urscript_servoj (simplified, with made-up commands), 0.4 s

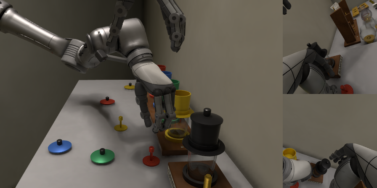R joints 88 51 -59 91 -116 90 -115, 685 -123 296, 0 1 -100, 98 -18 0, 104, tips 9 -10 133, 25 112 135, 7 113 135, -11 113 131. L joints 58 19 -47 90 46 -68 16, 710 -74 101, 6 -7 -100, -65 76 -9, 21, tips 16 -32 133, 25 -69 134, 7 -69 134, -11 -44 70. Torso joints 678. Camera 704 -569 344, -4 95 -32, 100 5 2
right: servoj([1.5341, 0.8938, -1.0275, 1.5918, -2.0306, 1.5782, -1.9992])
right: rq_move(0)
right: set_thumb([0.009, -0.010, 0.133])
right: set_index([0.025, 0.112, 0.135])
right: set_middle([0.007, 0.113, 0.135])
right: set_ring([-0.011, 0.113, 0.131])
left: servoj([1.0044, 0.3328, -0.8163, 1.5682, 0.8051, -1.1857, 0.2858])
left: rq_move(203)
left: set_thumb([0.016, -0.032, 0.133])
left: set_index([0.025, -0.069, 0.134])
left: set_middle([0.007, -0.069, 0.134])
left: set_ring([-0.011, -0.044, 0.070])
set_torso([0.678])

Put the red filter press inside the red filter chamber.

right: servoj([1.5348, 0.8936, -1.0281, 1.5912, -2.0306, 1.5775, -2.0038])
left: servoj([0.9449, 0.3158, -0.8405, 1.5471, 0.7537, -1.1072, 0.2640])
left: rq_move(222)
left: set_thumb([0.016, -0.035, 0.133])
left: set_index([0.025, -0.068, 0.135])
left: set_middle([0.007, -0.069, 0.135])
left: set_ring([-0.011, -0.043, 0.070])
